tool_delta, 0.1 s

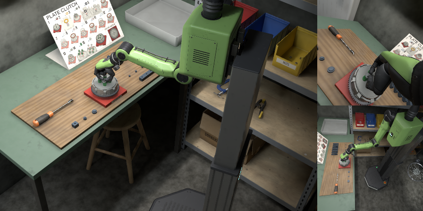R -207 1351 1588, 0 100 0, -92 -1 39, 0, tips 17 34 107, 19 54 109, 6 45 70, -10 41 62. Base. Camera 2317, 3 69 73, 100 -4 0

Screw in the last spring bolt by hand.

R500500500500500500502t502499499i499504499m500500499r500500499
